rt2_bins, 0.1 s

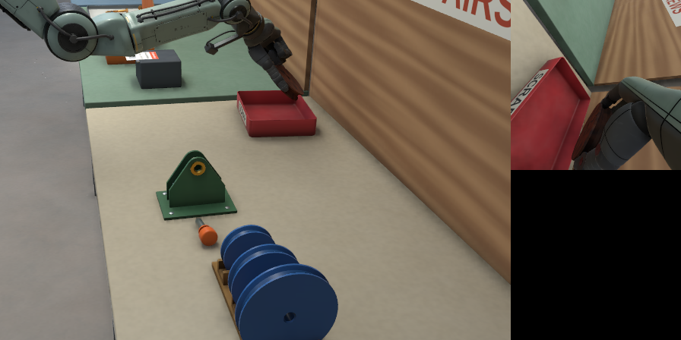R 803 -307 119, 36 -48 -80, 79 61 -1, 59, tips 21 4 149, 20 110 151, 8 54 76, -14 52 68. Base. Camera -402 -1203 589, 70 56 -43, 64 -77 4

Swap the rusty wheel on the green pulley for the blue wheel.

0 128 128 127 128 128 128 158 128 128 128 128 128 128 128 128 128 128 128 128 128 128 128
